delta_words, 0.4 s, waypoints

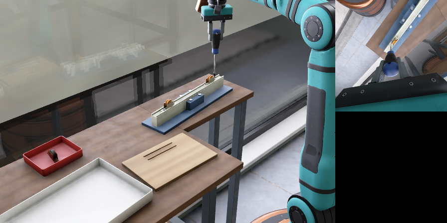R 179 579 1569, 1 100 0, -99 1 -16, 31. Camera 817, -1 50 86, 100 1 0

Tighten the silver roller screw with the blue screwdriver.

R left 2 near 4 ccw 57 close 10
